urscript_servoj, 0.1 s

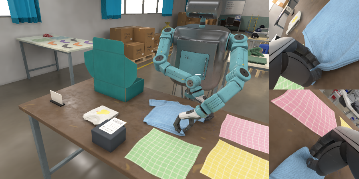R joints 67 -9 -88 66 59 -47 0, 425 199 813, 0 0 -100, 25 97 0, 3, tips 16 41 121, 21 58 124, 4 61 124. L joints 67 16 -56 38 92 -60 -77, 627 137 814, 11 -4 -99, -21 97 -6, 4, tips 17 -41 120, 21 -58 123, 4 -62 123. Torso joints 301. Base. Camera 1418 345 1395, -76 -50 -42, -56 83 3
servoj([1.1701, -0.1516, -1.5337, 1.1497, 1.0364, -0.8205, 0.0066]) # right
rq_move(247) # right
set_thumb([0.016, 0.041, 0.121]) # right
set_index([0.021, 0.058, 0.124]) # right
set_middle([0.004, 0.061, 0.124]) # right
servoj([1.1689, 0.2869, -0.9844, 0.6685, 1.6030, -1.0493, -1.3394]) # left
rq_move(245) # left
set_thumb([0.017, -0.041, 0.120]) # left
set_index([0.021, -0.058, 0.123]) # left
set_middle([0.004, -0.062, 0.123]) # left
set_torso([0.301])
set_base([0.000, 0.000, 0.0000])

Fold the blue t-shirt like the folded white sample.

servoj([1.1691, -0.1449, -1.5333, 1.1573, 1.0361, -0.8214, 0.0069]) # right
rq_move(254) # right
set_thumb([0.016, 0.045, 0.120]) # right
set_index([0.021, 0.053, 0.122]) # right
set_middle([0.004, 0.058, 0.124]) # right
servoj([1.1718, 0.2770, -0.9844, 0.6534, 1.6023, -1.0485, -1.3457]) # left
rq_move(240) # left
set_thumb([0.016, -0.038, 0.122]) # left
set_index([0.021, -0.059, 0.124]) # left
set_middle([0.004, -0.062, 0.124]) # left
